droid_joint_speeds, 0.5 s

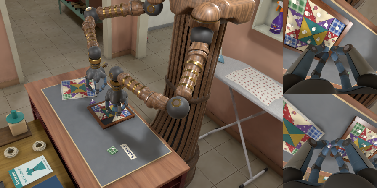R joints 48 76 -108 119 69 -82 1, 546 -155 971, 0 0 -100, 29 96 0, 17, tips 0 -18 179, 18 0 178, 0 18 179, -19 0 179. L joints 44 64 -102 119 62 -93 64, 525 94 961, -1 0 -100, -97 23 1, 17, tips 0 19 179, 18 0 179, 0 -18 179, -18 1 179. Torso joints 470. Base. Camera 1103 1229 2078, -44 -66 -61, -86 51 6

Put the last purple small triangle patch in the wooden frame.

[-0.05, -0.13, 0.16, -0.20, -0.02, -0.13, 0.98, 0.91, 0.000, 0.000, 0.000, 0.000, 0.000, 0.000, 0.000, 0.000, 0.000, 0.000, 0.000, 0.000, 0.22, 0.15, 0.03, -0.18, 0.15, 0.12, -0.64, 0.91, 0.000, 0.000, 0.000, 0.000, 0.000, 0.000, 0.000, 0.000, 0.000, 0.000, 0.000, 0.000, -0.002, 0.000, 0.000, 0.000]
